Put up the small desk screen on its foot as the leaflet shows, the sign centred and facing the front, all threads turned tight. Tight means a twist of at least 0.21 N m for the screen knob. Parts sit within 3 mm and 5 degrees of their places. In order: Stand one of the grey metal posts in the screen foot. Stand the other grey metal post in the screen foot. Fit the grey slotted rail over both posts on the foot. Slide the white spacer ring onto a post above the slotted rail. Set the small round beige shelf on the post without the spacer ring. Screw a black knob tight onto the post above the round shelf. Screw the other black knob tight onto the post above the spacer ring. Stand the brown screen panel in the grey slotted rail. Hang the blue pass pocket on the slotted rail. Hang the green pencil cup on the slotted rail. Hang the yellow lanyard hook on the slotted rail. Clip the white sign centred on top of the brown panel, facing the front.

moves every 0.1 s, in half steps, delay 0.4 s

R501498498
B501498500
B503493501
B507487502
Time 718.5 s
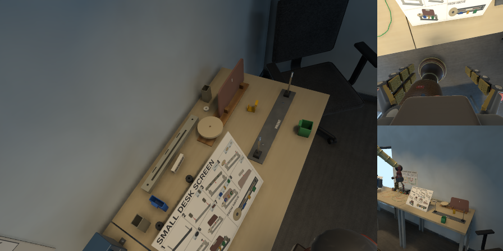C553 R532659257500600500565500576132e574530182

R503498502 B511480503
B515472504
B518465506
B522459507
B525454507
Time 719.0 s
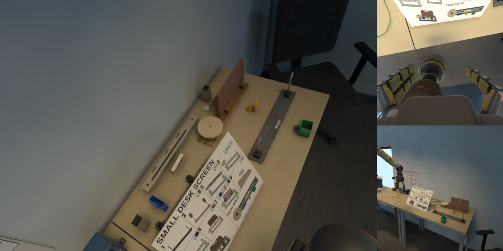C553 R533659259500600500564500576132e575530185

B528449507
B530444508
B532440509
B534436510
B535434510
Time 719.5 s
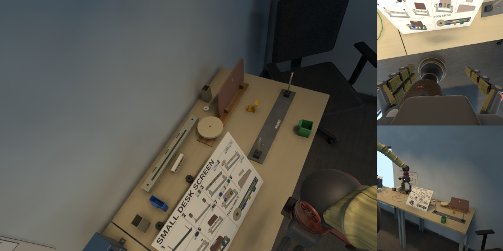C553 R535659280500600500563500578132e578530204

B536432511
B537432511
B537431511
B536432510
B536433510
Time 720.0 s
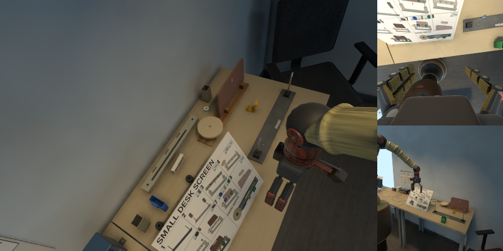C553 R538659313500600500560500580132e583530237

B535435510
B533438509
B531442509
B529446508
B526451508
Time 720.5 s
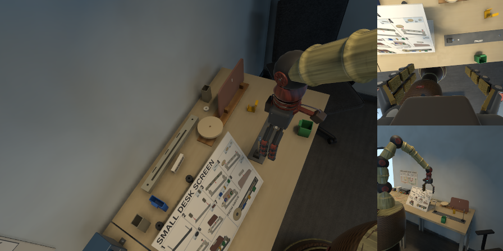C553 R540659349500600500557500582132e588530274

B523456506
B520462506
B517468505
B513476504
B509483502
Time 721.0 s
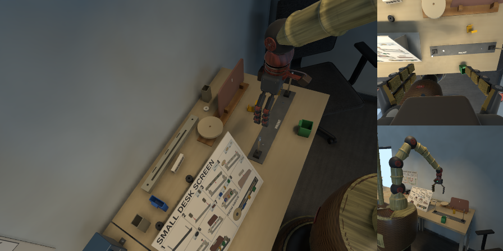C553 R540659378500600499555500584132e591530306

B505490501
hold
hold
hold
hold
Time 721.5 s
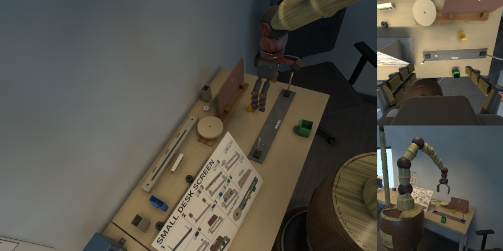C553 R540659391500600499554501584132e592530322

hold
R495476496500500500460
R486454486500500500460
R453452465502500501460
R421472442500500500500
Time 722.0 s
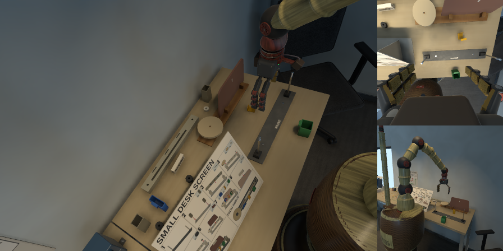C553 R541659392500600500554500584132e592530323

R395490426
R386498422499498502460
R387502420499498502460
R388502419499498502460
R388500419498500503467
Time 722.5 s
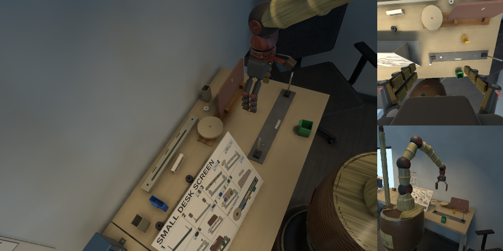C553 R529652383500600500554499584123e592528319

R387500420498500503500
R387500420
R386502422
R386502422
R389502421
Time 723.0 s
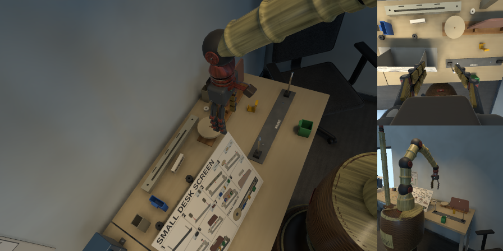C553 R503653365501600501553499585083e580531317

R389500421499498504500
R389500421
R386500422
R386502422
R386502422
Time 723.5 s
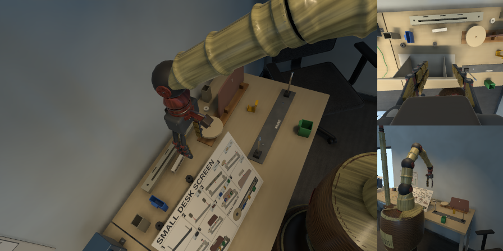C553 R472654343501600500553499585068e563536314

R387502423
R387504423499498502500
R389512424
R397538428
R407564436
